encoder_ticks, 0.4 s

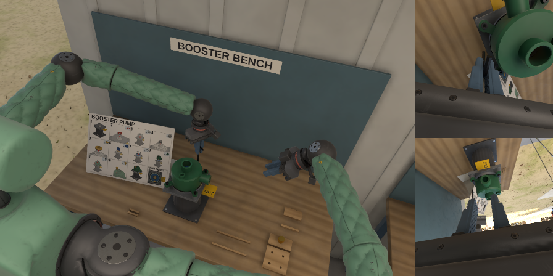R joints 84 86 -87 108 -48 72 -76, 631 -493 1121, 1 71 -71, -100 1 0, 24. L joints 96 8 -106 90 100 -75 -46, 721 -195 1016, -8 0 -100, -82 57 6, 6. Torso joints 759. Base. Camera -151 -510 1997, 68 22 -70, 34 -94 4
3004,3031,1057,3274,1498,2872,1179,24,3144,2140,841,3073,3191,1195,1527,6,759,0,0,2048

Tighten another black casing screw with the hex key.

3003,3033,1056,3274,1499,2871,1176,24,3157,2213,815,3117,3261,1206,1887,0,760,0,0,2048
